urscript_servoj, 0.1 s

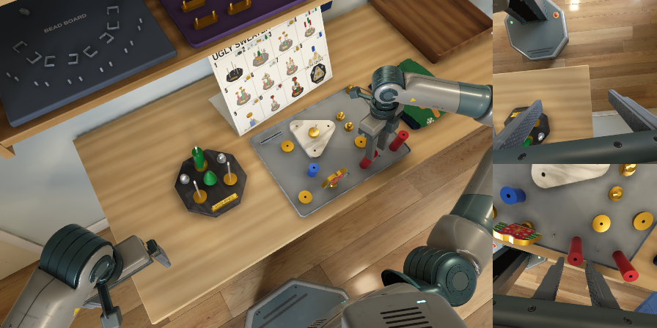R joints 114 73 -103 121 -70 106 40, 402 -427 109, -26 -3 -97, 14 -99 -1, 42. L joints 151 54 -115 119 -48 98 -120, 405 297 312, 0 0 -100, 0 100 0, 128. Torso joints 557. Base. Camera 204 151 1054, 36 -22 -91, -55 -84 -1
servoj([1.9875, 1.2825, -1.8047, 2.1066, -1.2150, 1.8506, 0.7046]) # right
rq_move(172) # right
servoj([2.6418, 0.9478, -2.0153, 2.0794, -0.8432, 1.7041, -2.0991]) # left
rq_move(0) # left
set_torso([0.557])
set_base([0.000, 0.000, 0.0000])

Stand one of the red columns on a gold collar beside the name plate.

servoj([1.9681, 1.2857, -1.8125, 2.1142, -1.2343, 1.8301, 0.7033]) # right
set_base([0.000, 0.000, 0.0003])
